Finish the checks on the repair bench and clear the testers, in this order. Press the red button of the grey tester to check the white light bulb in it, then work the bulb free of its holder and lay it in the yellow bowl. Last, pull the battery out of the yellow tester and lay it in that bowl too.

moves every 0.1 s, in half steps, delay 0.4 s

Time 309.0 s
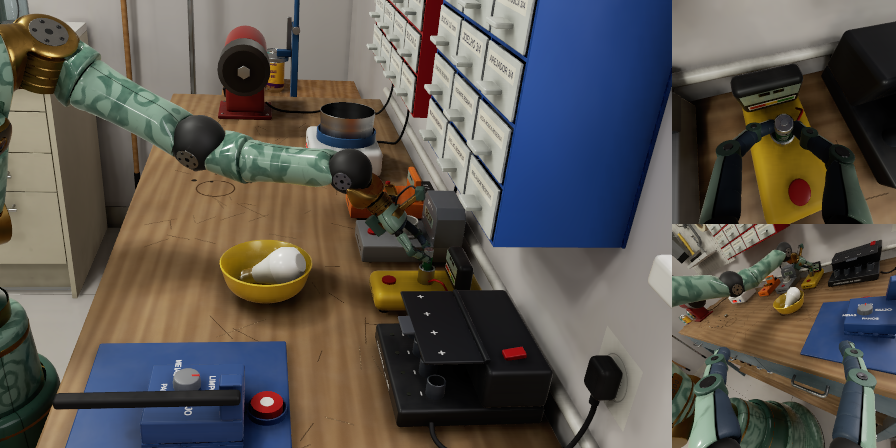C527 R406595411573528562554532422083t500450596i500549597e323614405 L545623474572567481474500404009t500510596i500490596e455596505

L431470510501498506500
L414476506503498512500
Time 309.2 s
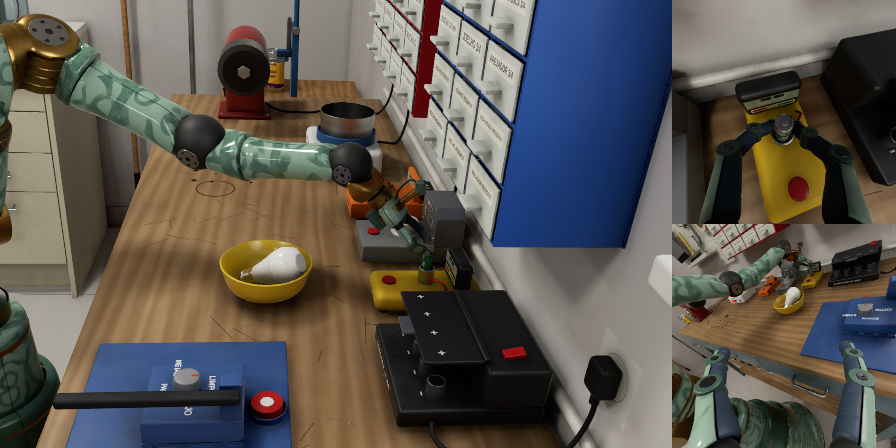C527 R406595411573528562554532422083t500450596i500549597e323614405 L545620474572567481474500403009t500510596i500490596e454596507

L403480499504496518500e481528526
L399484494504496520500
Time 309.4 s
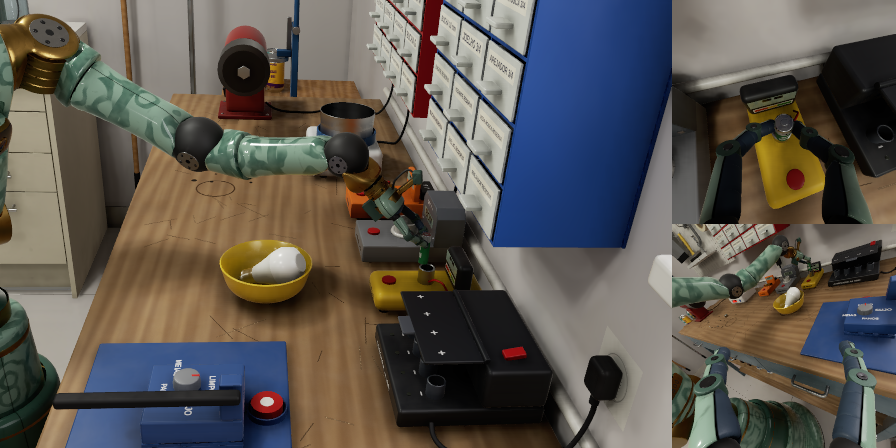C527 R406595411573528562554532422083t500450596i500549597e323614405 L542617474572567481474500404009t500510596i500490596e454598508

L399488494505494522500
L397490494505494522500
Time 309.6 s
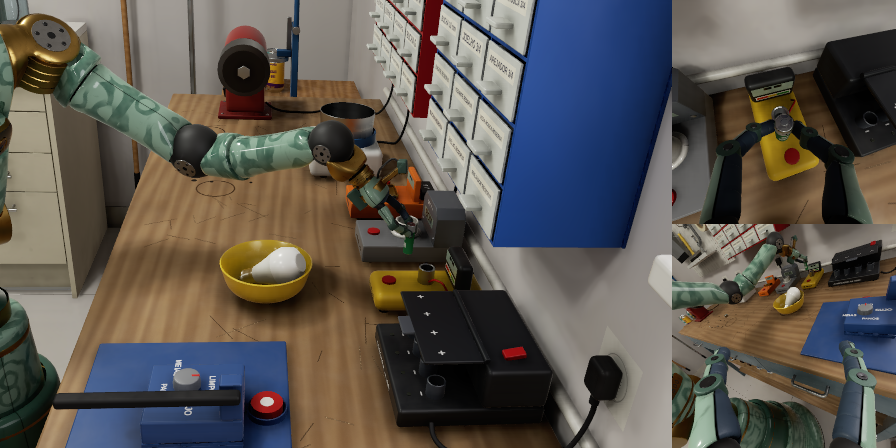C527 R406595411573528562554532422083t500450596i500549597e323614405 L535614475571568481474500403009t500510596i500490596e451603513

L397490494506494521500
L399494494506496519500
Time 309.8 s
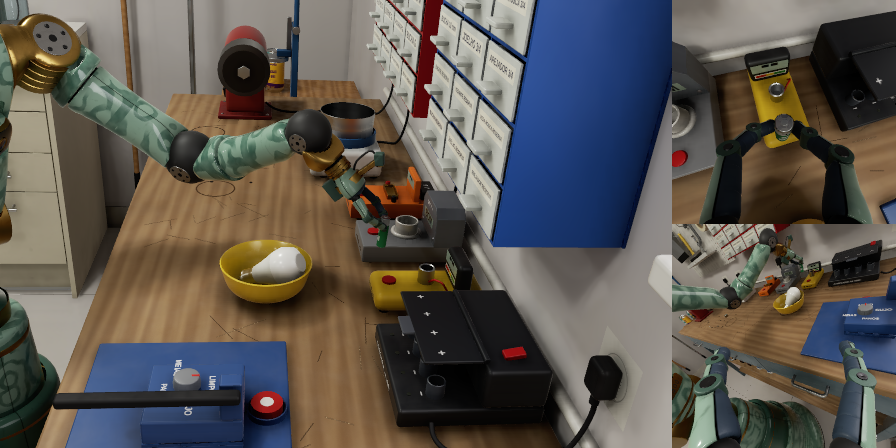C527 R406595411573528562554532422083t500450596i500549597e323614405 L525612475566573483476500403009t500510596i500490596e449607516

L403500493504496516500e486516500
L411506494501496512500e504494536
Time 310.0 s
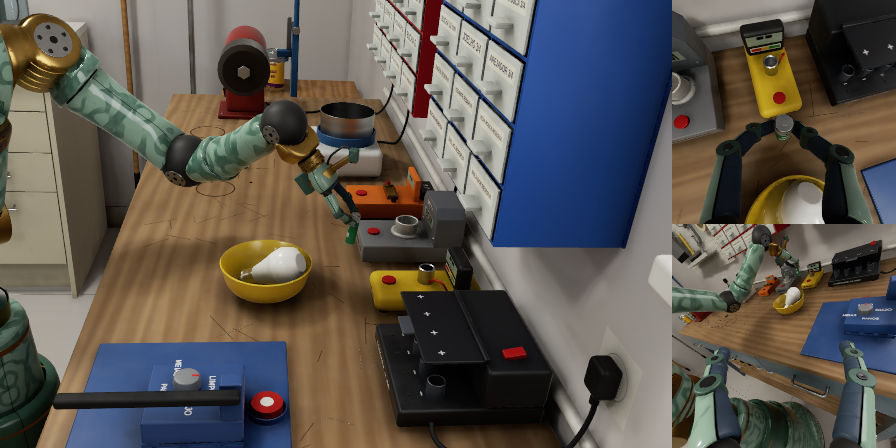C527 R406595411573528562554532422083t500450596i500549597e323614405 L513611474560578486478499403009t500510596i500490596e447609517

L421512497501498508500e521474556
L444512500501500506500e517474544
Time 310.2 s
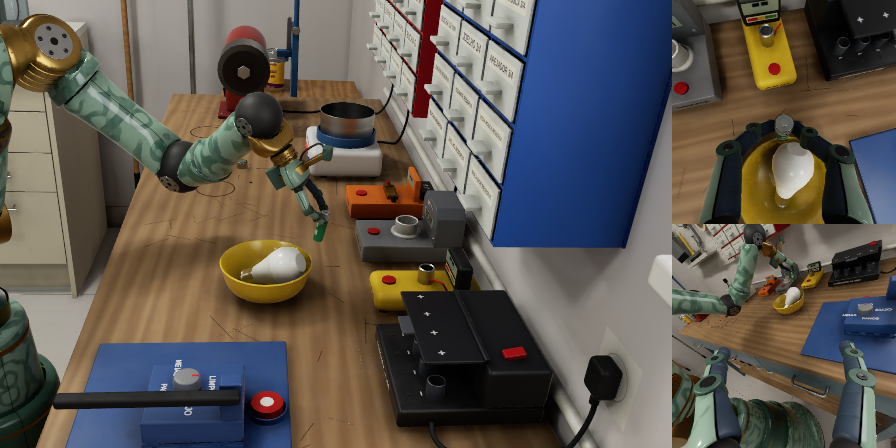C527 R406595411573528562554532422083t500450596i500549597e323614405 L502610473554583489480500402009t500510596i500490596e445612516

L464508500500500504500e508484521
L482504500e505492507
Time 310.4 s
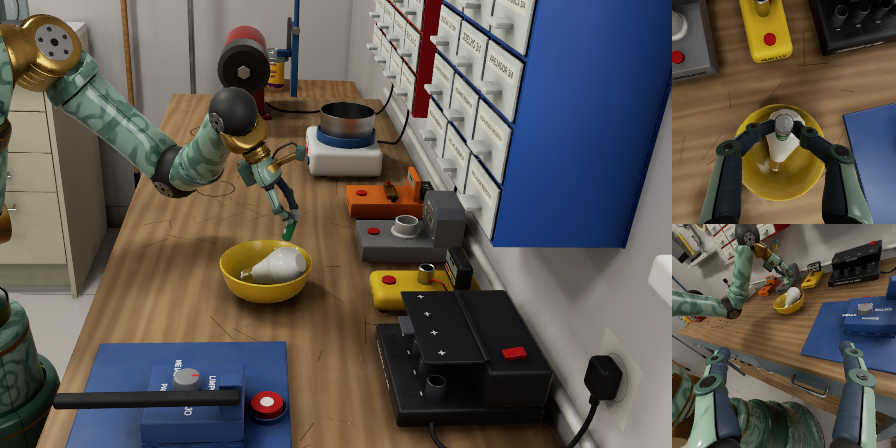C527 R406595411573528562554532422083t500450596i500549597e323614405 L489611472548587491482500402009t500510596i500490596e443613519

L494500501500500502500
hold
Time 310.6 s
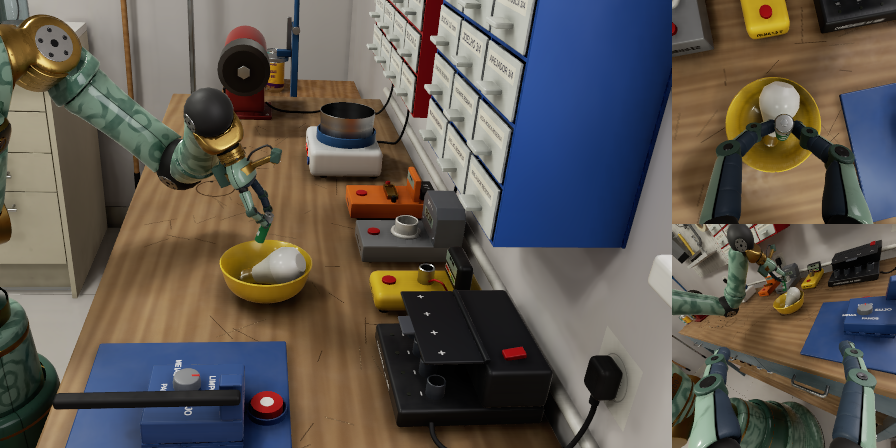C527 R406595411573528562554532422083t500450596i500549597e323614405 L481612471546588492482500402009t500510596i500490596e445610525

hold
hold
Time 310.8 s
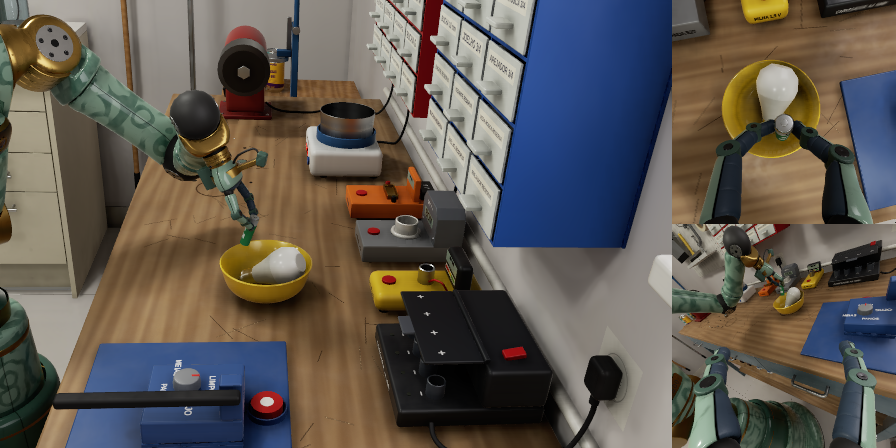C527 R406595411573528562554532422083t500450596i500549597e323614405 L478613471545589492482500402009t500510596i500490596e446609526

L498508502
L498520502
